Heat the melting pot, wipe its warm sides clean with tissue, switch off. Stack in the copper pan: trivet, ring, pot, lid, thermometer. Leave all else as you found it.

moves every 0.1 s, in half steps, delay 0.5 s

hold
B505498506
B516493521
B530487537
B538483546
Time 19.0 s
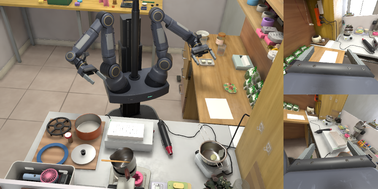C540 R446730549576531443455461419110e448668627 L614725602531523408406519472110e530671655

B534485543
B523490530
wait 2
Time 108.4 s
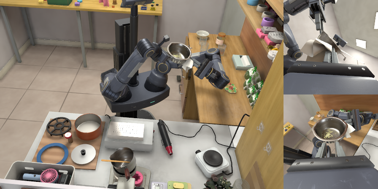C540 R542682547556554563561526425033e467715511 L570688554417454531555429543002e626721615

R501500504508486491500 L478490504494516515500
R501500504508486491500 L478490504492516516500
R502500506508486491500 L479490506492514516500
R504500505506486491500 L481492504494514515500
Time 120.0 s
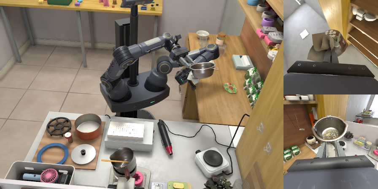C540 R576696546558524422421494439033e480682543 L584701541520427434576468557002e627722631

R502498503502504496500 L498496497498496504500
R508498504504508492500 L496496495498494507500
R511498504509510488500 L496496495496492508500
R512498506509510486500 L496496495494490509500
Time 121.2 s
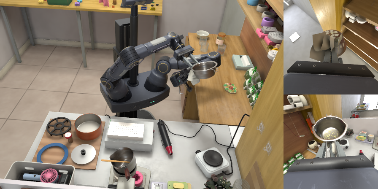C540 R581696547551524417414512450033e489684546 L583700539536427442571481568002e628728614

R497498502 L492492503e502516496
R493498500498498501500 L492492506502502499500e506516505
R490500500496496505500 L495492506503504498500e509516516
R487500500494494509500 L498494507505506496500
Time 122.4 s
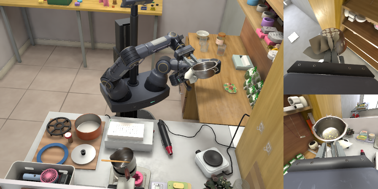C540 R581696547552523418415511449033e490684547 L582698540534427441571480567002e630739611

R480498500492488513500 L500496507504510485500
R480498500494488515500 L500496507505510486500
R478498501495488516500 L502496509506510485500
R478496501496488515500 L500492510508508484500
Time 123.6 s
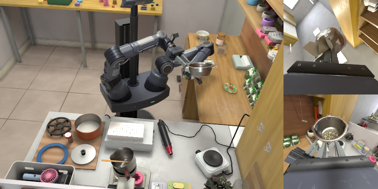C540 R570694545564532430434477429033e469681541 L584698546497434425573447543002e626730655

R484492505502488513500 L498498507499508486500
R488494504502490509500 L499502506497506490500
R492494503502494503500 L498506507495504494500
L498508507494502499500e505526496
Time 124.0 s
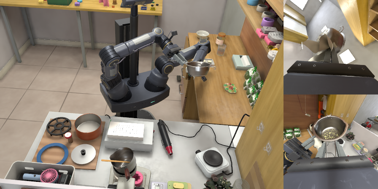C540 R566693546566540437444471422033e463681540 L584698548482439423567435536002e622733665

L498510507494500502500e505528494
L499510506494500502500
L499510506496500501500
L499510506496502501500
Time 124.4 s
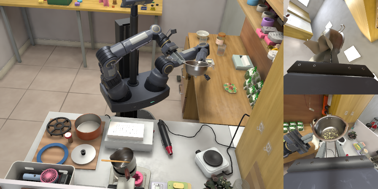C540 R563692547568547444453469417033e459681539 L584698549472440425563429533002e623741668

L499508506496502501500
L498504504496500501500
L497502502
hold
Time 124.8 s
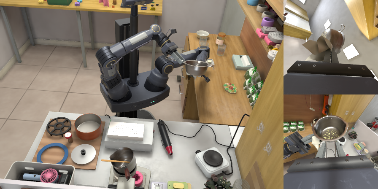C540 R563691547568548444453469417033e458681539 L585701550472437428563431536002e624746667

L498500501
hold
hold
hold
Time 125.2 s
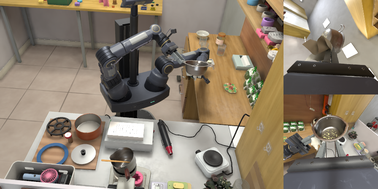C540 R563691547568548444453469417033e459681539 L585703551472434430564433537002e624750667

hold
L488506497
R498500501499502498500 L477516490500498503500
R500502500498504497500 L466530481499498506500
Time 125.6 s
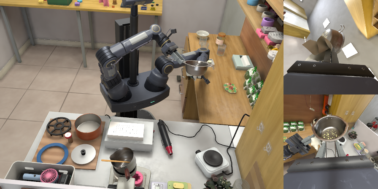C540 R563691546568548444453469417033e459681539 L585703551472434430564433537002e624750667

R503502500498504497500 L452542473501498504500
R503502500496506495500 L442550466502496506500
R503502500498506494500 L438552464500496507500
R503502500498504494500 L439548463500496507500
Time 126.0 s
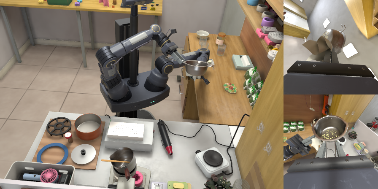C540 R563691546568548444453469417033e459681539 L584704551473434430564433538002e624751666

R503502500498504494500 L445542467501496504500
R501500502499504496500 L458530477501498502500
L471520484501498502500
R498498501499500498500 L485508494
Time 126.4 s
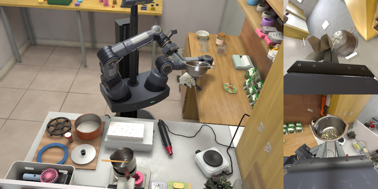C540 R564692546566545440449469420033e460681540 L573714544478433429567436539002e629758653

hold
hold
L498498501
hold
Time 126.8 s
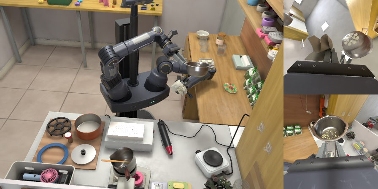C540 R565693546566543438446470421033e462680540 L564722538482433429568439540002e631766634

hold
hold
hold
hold
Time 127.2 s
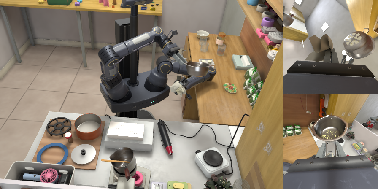C540 R565693546566542438446470422033e462680540 L563723537482433428568439540002e631767631

hold
hold
hold
hold
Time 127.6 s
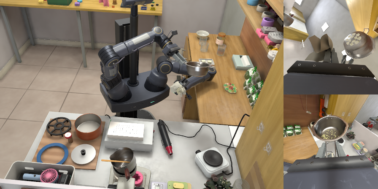C540 R565693546566542438446470422033e462680540 L563723537482433428568439540002e631767631

hold
hold
hold
hold
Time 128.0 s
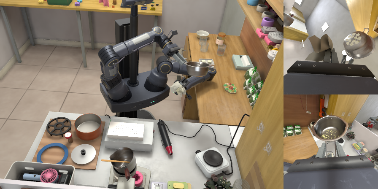C540 R565693546566542438446470422033e462680540 L563723537482433428568439540002e631767631

hold
hold
hold
hold
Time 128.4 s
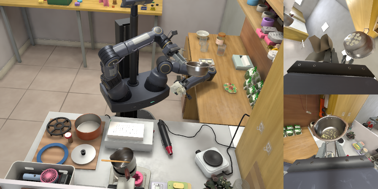C540 R565693546566542438446470422033e462680540 L563723537482433428568439540002e631767631

hold
hold
hold
hold
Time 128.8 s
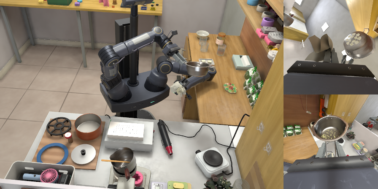C540 R565693546566542438446470422033e462680540 L563723537482433428568439540002e631767631

hold
hold
hold
hold
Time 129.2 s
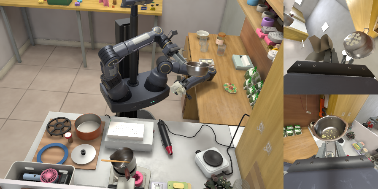C540 R565693546566542438446470422033e462680540 L563723537482433428568439540002e631767631

hold
hold
hold
hold
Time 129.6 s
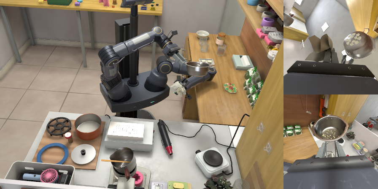C540 R565693546566542438446470422033e462680540 L563723537482433428568439540002e631767631

hold
hold
hold
hold
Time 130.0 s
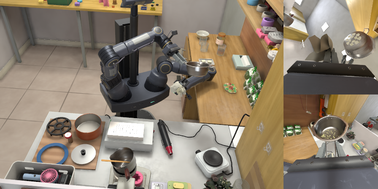C540 R565693546566542438446470422033e462680540 L563723537482433428568439540002e631767631

hold
hold
hold
hold
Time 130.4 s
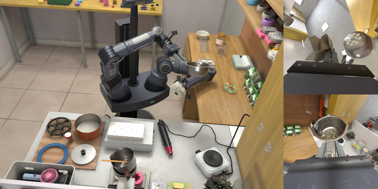C540 R565693546566542438446470422033e462680540 L563723537482433428568439540002e631767631

hold
hold
hold
hold
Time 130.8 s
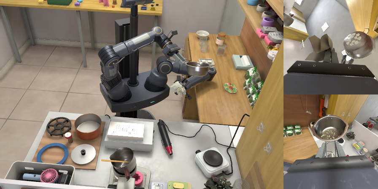C540 R565693546566542438446470422033e462680540 L563723537482433428568439540002e631767631

hold
hold
hold
hold
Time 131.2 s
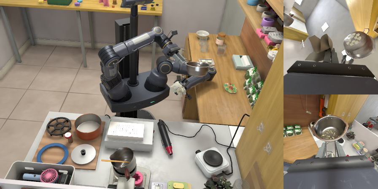C540 R565693546566542438446470422033e462680540 L563723537482433428568439540002e631767631

R500500500499502496500 L502490503500500503500
R503502500500506493500 L510482503498498507500
R510504500497508490500e522502499 L519470506498494511500
R513504498498510487500 L527460510499492516500
